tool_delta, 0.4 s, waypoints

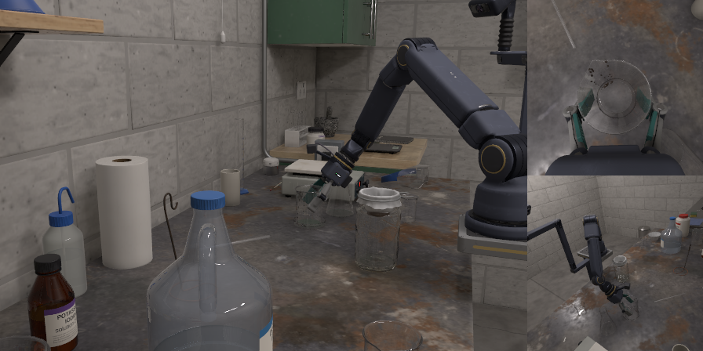R 126 392 1368, -62 78 -6, -10 0 100, 72. Camera 453, 0 22 97, 100 0 0

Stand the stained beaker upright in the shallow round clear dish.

R499500501500500500524
